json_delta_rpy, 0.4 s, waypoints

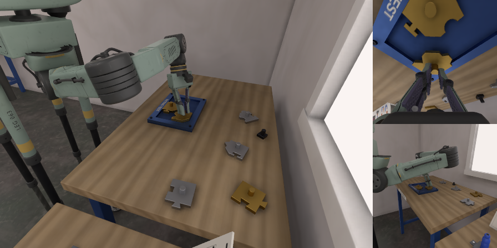R 568 256 58, 29 -16 -94, 52 86 1, 15. Base. Camera 892 -337 461, -38 73 -57, 87 49 5

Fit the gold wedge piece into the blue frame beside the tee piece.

{"arm": {"position": {"x": 0.3, "y": 0.6, "z": -7.1}, "grip": 0.00}, "base": {"forward": -0.2, "left": 0.1, "turn_left": 0.0}}
